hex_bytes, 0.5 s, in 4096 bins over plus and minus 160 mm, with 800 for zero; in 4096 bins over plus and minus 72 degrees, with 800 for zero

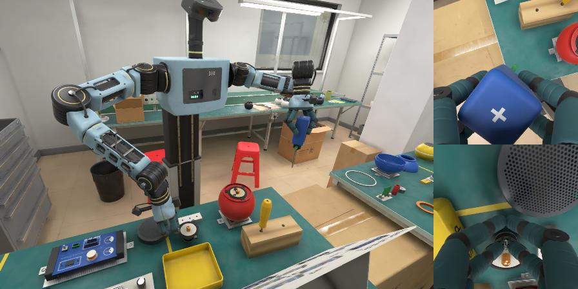R -125 563 506, 20 98 4, -22 0 98, 0, tips 19 -7 131, 19 7 130, -19 11 131, -19 -11 131. L 327 283 739, 6 96 -27, -99 3 -10, 30, tips 20 21 129, 19 -25 131, -19 -15 128, -19 12 127. Base. Camera 614, 2 43 90, 100 -4 0

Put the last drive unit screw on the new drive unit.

7EE7FD78C800800800FFF800800800800800800800800800800800800800800800800800800DE0800800800800800800800800800800800800800800800
